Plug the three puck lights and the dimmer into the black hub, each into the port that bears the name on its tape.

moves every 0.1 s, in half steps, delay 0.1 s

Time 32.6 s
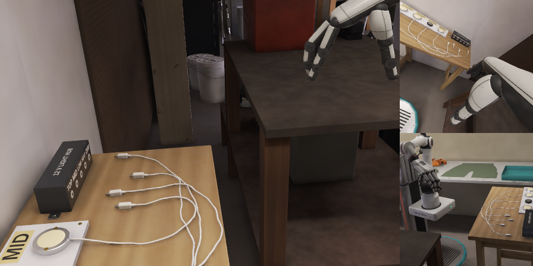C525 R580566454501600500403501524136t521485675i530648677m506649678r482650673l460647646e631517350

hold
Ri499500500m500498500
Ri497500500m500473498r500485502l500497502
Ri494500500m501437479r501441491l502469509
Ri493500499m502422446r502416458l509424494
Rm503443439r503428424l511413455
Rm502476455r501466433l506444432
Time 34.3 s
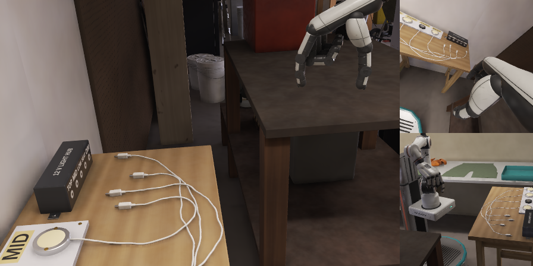C525 R565571456497600493406500534064t522507676i521623678m508562606r486557594l469556585e633515356

R407530509492514507500t500505500i500498500
R405532510492514507500t500501500i500498500
R405532510493514509500t500507500i500491500m500500497r500501498l501500498
R404532510493514509500t500502500i500499500m501500500r500501500l501500500
R404532510493514509500m500500501
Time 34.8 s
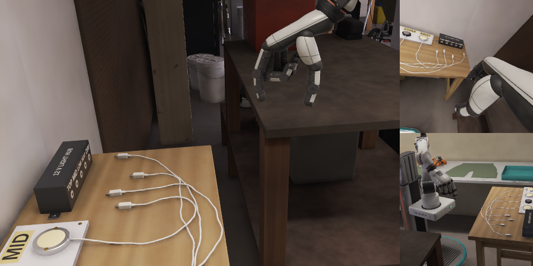C525 R539580458492598484411500545054t522514677i521616678m509562604r486557593l470556584e630514369

R407530509493514509500r500500501
R405530510493516509500
R405530510493516509500
R405532510493514509500
R410530510495514508500
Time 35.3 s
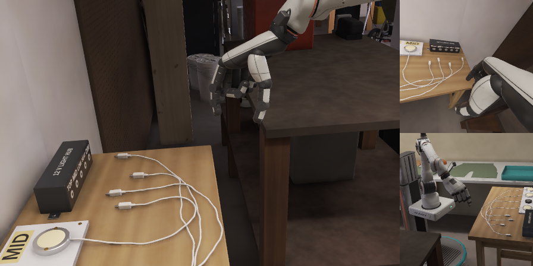C525 R513589460485596477417501556057t522513677i521620678m509562606r486557594l470556585e619514382

R412528509493516509500
R420526508493514509500
R433522508495512508500
R448516504496512508500
R460510502498510505500
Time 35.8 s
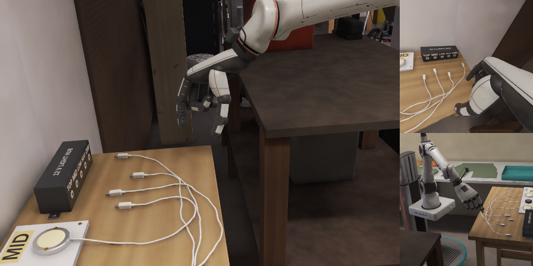C525 R493595462478594472423501564057t522513677i521620678m509562606r486557594l470556585e610517390

R475506503498506505500
hold
R500498500
hold
hold
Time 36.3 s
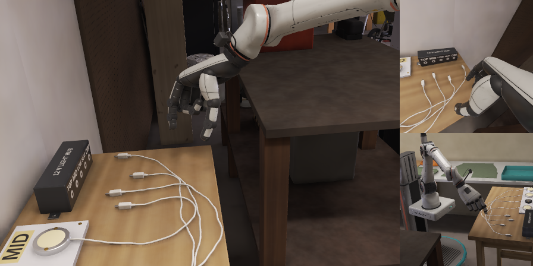C525 R488597462475593472426500567057t522513677i521620678m509562606r486557594l470556585e607518392

hold
hold
R504496499
hold
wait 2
R497502492500506500500t500504500i500497500
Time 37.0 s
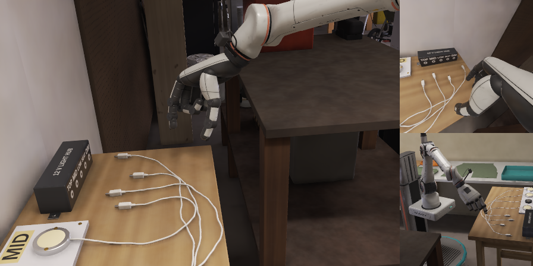C525 R489596462475593472426500567057t522513677i521620678m509562606r486557594l470556585e607518392

R492506484500512500500t500508499i500491496
R487508475502516499500t500512492i500488490
R483508472502518499500t500512486i501488484
R479512467500522500500t500508486i502489482
R475516460500524500500t500503492i502490488
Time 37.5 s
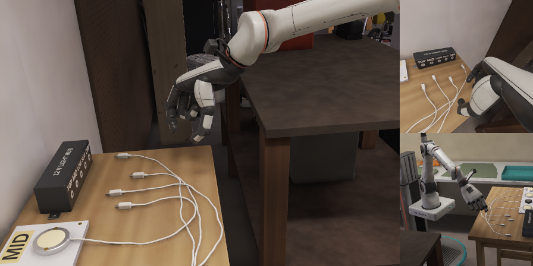C525 R484599456471593476437500578033t522528664i523603662m509562606r486557594l470556585e608517387

R471516455502522499500t502506491i502490495
R467516450502522499500t502511493i501494499
R465520451502524499500t502511494i501495500
R465520451500524500500t501508498i500496500
R464520449500524500500
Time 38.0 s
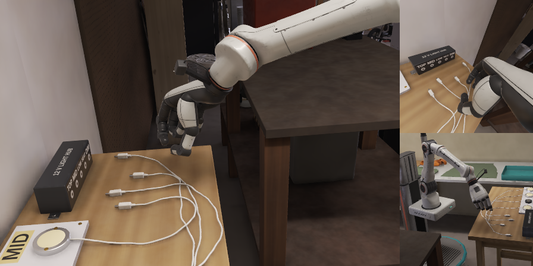C525 R475605443466593483455500590016t524540655i525592657m509562606r486557594l470556585e605517383

R467518450500524500500
R466520453500522500500
R466524455500522500500
R468530459500522500500
R470530466500524500500
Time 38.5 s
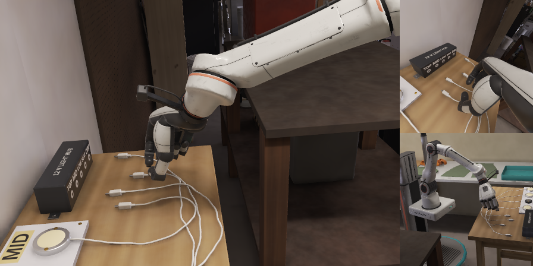C525 R466610432464593490474500597014t525541655i525591657m509562606r486557594l470556585e598519381

R474530476500524500500
R481532484500522500500t499498500i500497499m500500499l500500499
R486530490500518500500t500498500i500499500m501500500l500499500
R490524495500518500500t500501500m501500500l501500500
R495518498500514500500t500503499i500497499m500500499r500500499l500500499
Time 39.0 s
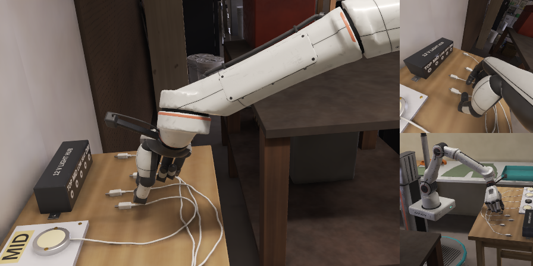C525 R459620427463593499496500600014t524540655i525590657m509562605r486557594l470555585e585524380

R497512499500510500500t500503500i500501500m499500500r500500501l500501500
R499508498t500501500i500501500r500500501
Rr500500501l501500501
hold
hold
hold
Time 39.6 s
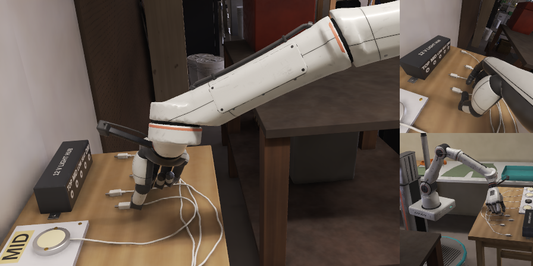C525 R459622427463593500501500600012t524543654i525591657m509562605r486557594l470556585e583526379

hold
R501498504
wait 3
R500500500
R497504499500498500500
R497506499500496500500
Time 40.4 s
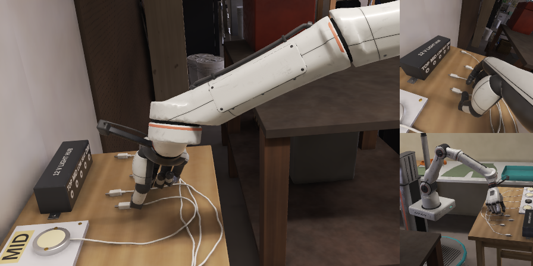C525 R458622427463593500500500600012t524543654i525591657m509562605r486557594l470556585e582526380

R497508499500496500500
R496508501500496500500
R496508501
R496508500501496502500
R497508499501496502500
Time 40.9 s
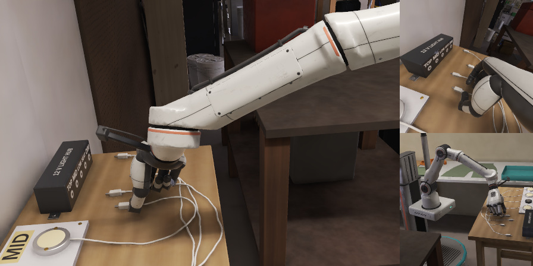C525 R457625427463593499497500600012t524543654i525591657m509562605r486557594l470556585e581527380

R498506501
R501506502
R502506499
R502506499
R502506499
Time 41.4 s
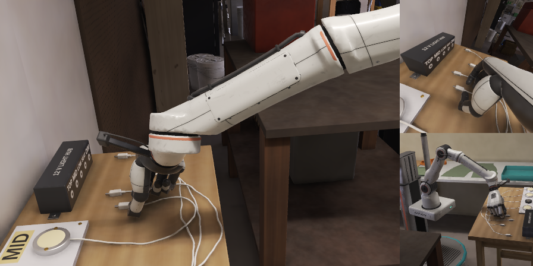C525 R456627427463593499496500600012t524543654i525591657m509562605r486557594l470556585e580527380

R503506501
R503506501
R503508501
R502498499
hold
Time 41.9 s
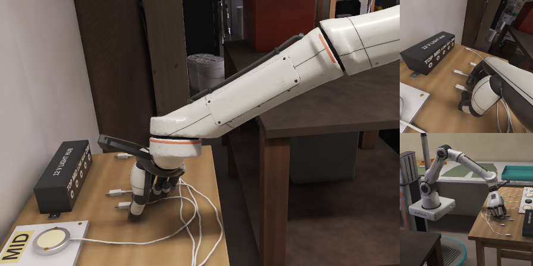C525 R456628427462593499496500600012t525543654i525590656m509562605r486557594l470556585e580527380

hold
R503498501
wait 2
R502500499t500503500i500497500
R502502499t500505500i500495500
hold
Rt500503500i501495500
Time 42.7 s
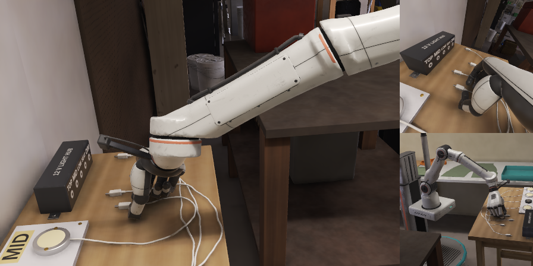C525 R456628427463593499496500600006t525547654i525587656m509561605r486557594l470556585e580527380

Rt500502500i501495500
hold
Rt499502500i500495500
Rt499503500i500496500
Ri500496500
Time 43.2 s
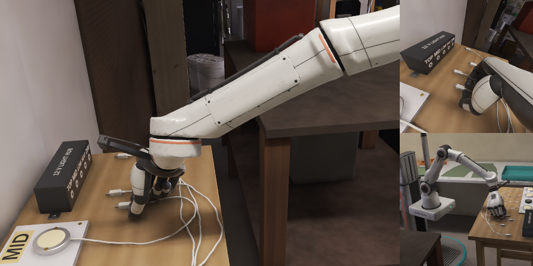C525 R456628426463593499496500600000t525549654i526581656m509561605r486557594l470556585e580527380

Rt500503500i501495500
Rt500504500i500495500
Rt500504501i500495500
Rt500501500i500499499r500500499
Rt501504498i501495497m500500498r500500497l500500497
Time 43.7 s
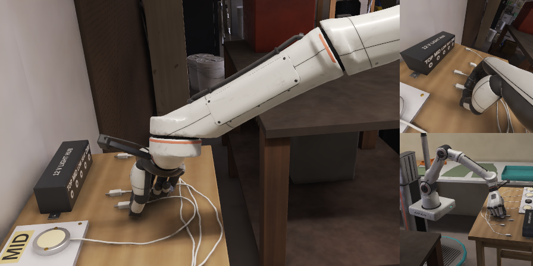C525 R456628426463593499496500600000t524552655i526578658m509561605r486557594l470556585e580527380

Rt501508495i502491494m500500495r500500496l501500496
Rt501509495i502490494r500500496
R503500501t501510495i502489494m500500495r500500496l501501496
R503494501t501510496m500500496r500500496
R501484502m500500496r500500496l501501496
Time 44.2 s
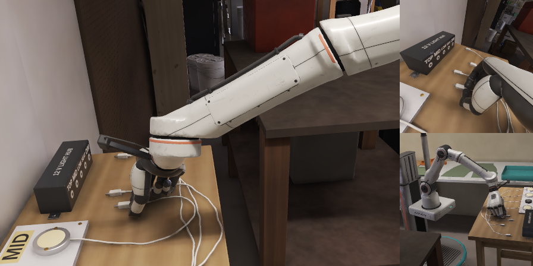C525 R456628427463593499496500600000t525552654i526577657m509562599r486557589l470556580e580527380

R492472507t500507497i501492496m500500496r500501496l500501497
R483466517t500505498i501495497m500500496r500501496l500501497
R467474531499502503500m500500496r500501496l500501497
R451486542i501494497m500500496r499501496l500501497
R446494545499502503500m500501497l500501497
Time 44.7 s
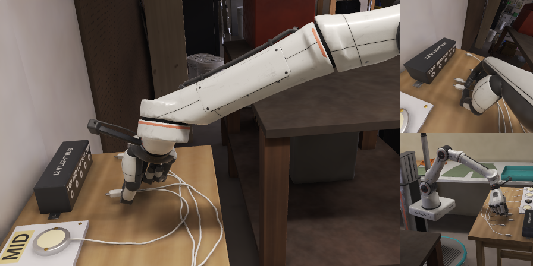C525 R449622433462593498496500600000t524552654i526577657m509562592r486558582l470558574e576531383

R448496545t501506497i501493496r499502498
R457498539501502504500t501507497m500502498l500501499
R467498531502502506500t502509496i502492495r500502499
R478498521t501510496i502490495r500502499
R486498514t501511495i502489494
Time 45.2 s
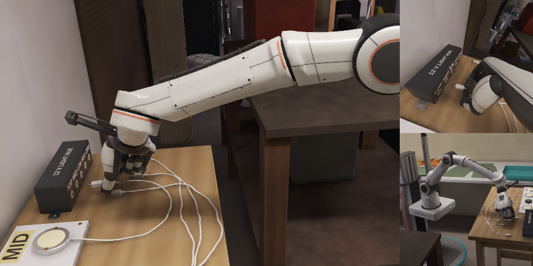C525 R437622442461592499498500600000t524552655i526577657m509564589r486560580l469560572e566539387

R494498507t501510496i502490495
Rt501506497i501493496
Rt501504498i501495497
hold
R500498500501502502500
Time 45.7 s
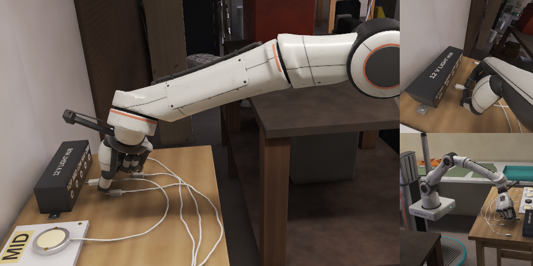C525 R436622443460592499498500600000t524552655i526577657m509564589r486561580l469560572e566540387

R496498500499506503500
R491498499498510501500
R490498497500510500500
R492496496500508500500t501506497i501494496
R493498498t501505498i501495497
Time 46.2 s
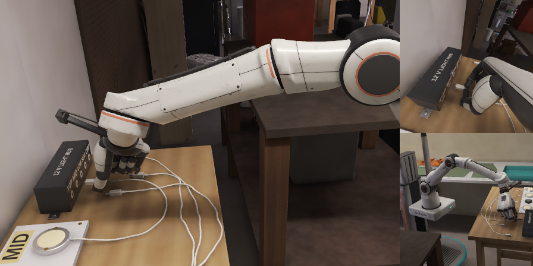C525 R434622443459591502505500600000t524552655i526577657m509564589r486561580l469560572e563543387

R489498500i501494497
R491498499i501495497
R491498499
R491496499
R491496499
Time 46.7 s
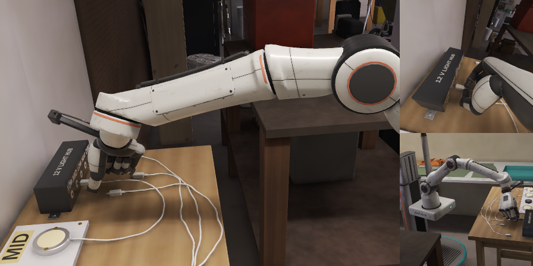C525 R431622443460591502506501600000t524552655i526577657m509564589r486561580l469560572e560546387

R489494498t501506497i501494496
R486496497t502507497i502492496
R483496496t502508496i502491495
R483498496t503509496i502490495
R483498494t503510495i502489494
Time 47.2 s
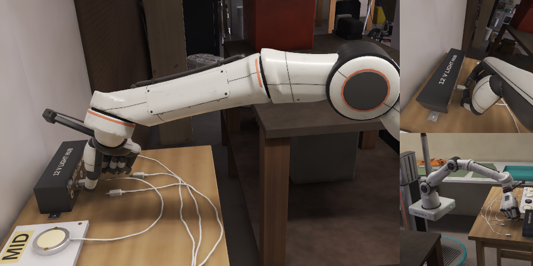C525 R429621443459591502506501600000t522551654i526579657m509564589r486561580l469560572e558548387

R483498494i502488494
R487500499
R495500504t505511496
R508500504
R515500501
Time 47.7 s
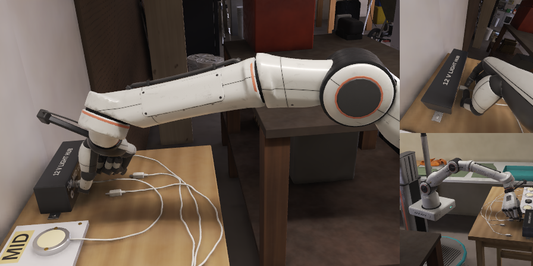C525 R427622442459591502506501600000t523551654i526579658m509564589r486561580l469560572e557550387

R520502501t502510496i502489494
R520498503t501511495i502488493
Rt500512494
R504496500
Rt501508496i502493496
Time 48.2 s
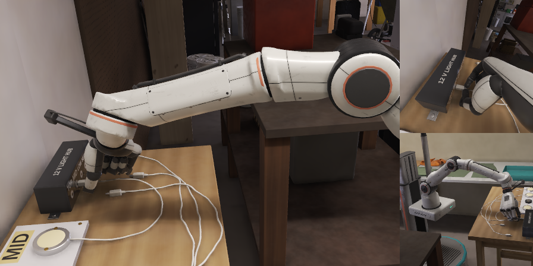C525 R430622443459591502506501600000t525551655i526577657m509564589r486561580l469560572e559547387

Rt501505498i501495498
hold
Rt500504498i500496498
R496498500t500501499i500499499
R491498499t500499500i500501500
R496498500t501498500i500501500
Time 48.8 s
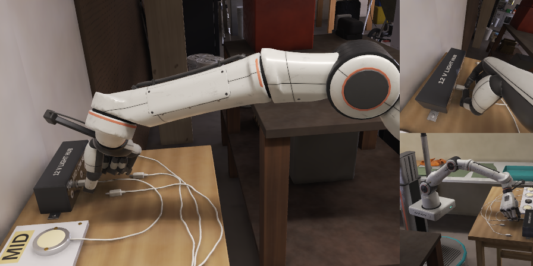C525 R429622443459591502506501600000t524551654i526578657m509564589r486561580l469560572e558548387

R502498499t501498500i500502500
R508498499t501497500i500502500
R513494500t500494500i499507499m500499503r500499502l500499502
R517486500t500494500i499509499m500499508r500496505l500500504
R522478502t500497500m500497511r500497509l500498505
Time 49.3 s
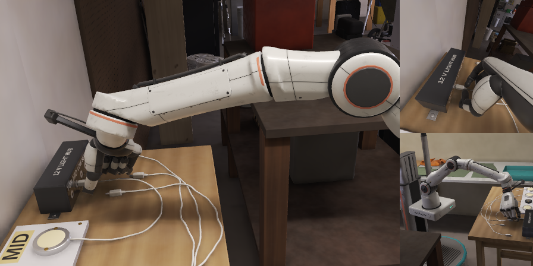C525 R431621442459591502506500600008t524545654i525585656m509563592r486559582l468559574e560545387

R536476499500496500500m500498510r500499506l501497508
R550478496501492497500t500501500m500500508r500500504
R563488492501486497500m500500503r500500503l501500504
R567506490499484496500i500499500m500501503r500500503l501500502
R555522494499484496500m500500502r500500503l501500502
